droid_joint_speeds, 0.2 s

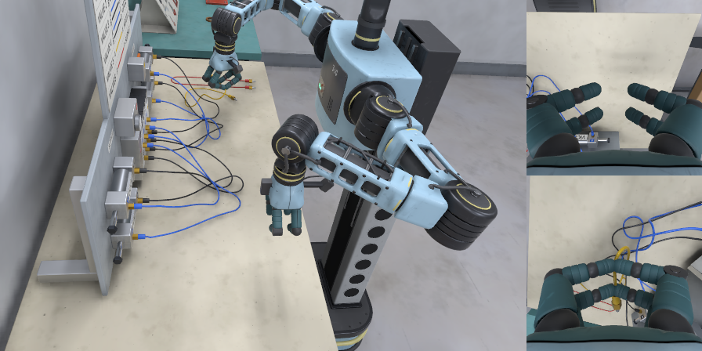R joints 107 70 -106 129 93 -89 29, 377 -250 150, 2 -5 -100, 88 48 -1, 0, tips 19 -5 108, 19 6 108, -19 5 108, -19 -5 108. L joints 96 105 -82 137 99 -100 -58, 295 373 191, 0 0 -100, 1 100 0, 28, tips 19 22 109, 19 -22 109, -19 -22 109, -19 22 109. Torso joints 686. Base. Camera 475 963 842, -17 -74 -65, -99 13 11

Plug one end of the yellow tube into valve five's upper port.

[-0.14, -0.43, 0.04, -0.15, -0.15, 0.19, -1.41, 1.00, 0.000, 0.000, 0.000, 0.000, 0.000, 0.000, 0.000, 0.000, 0.000, 0.000, 0.000, 0.000, 0.00, 0.00, 0.00, 0.00, 0.00, 0.00, 0.00, 0.75, 0.000, 0.000, 0.000, 0.000, 0.000, 0.000, 0.000, 0.000, 0.000, 0.000, 0.000, 0.000, 0.000, 0.000, 0.000, 0.00]
